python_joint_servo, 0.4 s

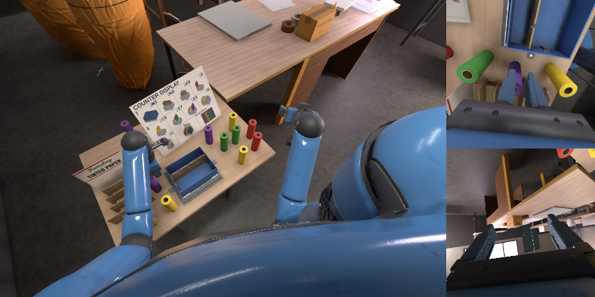R joints 31 -3 133 0 -78 0, 475 -457 1190, 68 -42 -60, 52 85 0, 94. L joints -11 13 98 1 -113 118, 492 130 1019, -3 -1 -100, -96 -28 3, 22. Torso joints 845. Base. Camera 94 -22 1755, 48 -17 -86, -34 -94 0
right.servo_j([0.549, -0.048, 2.329, -0.003, -1.353, -0.001])
right.gripper.move(0.094)
left.servo_j([-0.197, 0.225, 1.712, 0.018, -1.964, 2.063])
left.gripper.move(0.022)
torso.move(0.845)
base.move(0.000, 0.000, 0.000)

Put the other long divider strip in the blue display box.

right.servo_j([0.548, -0.049, 2.330, -0.005, -1.353, 0.000])
left.servo_j([0.008, 0.094, 1.873, 0.002, -1.990, 1.858])
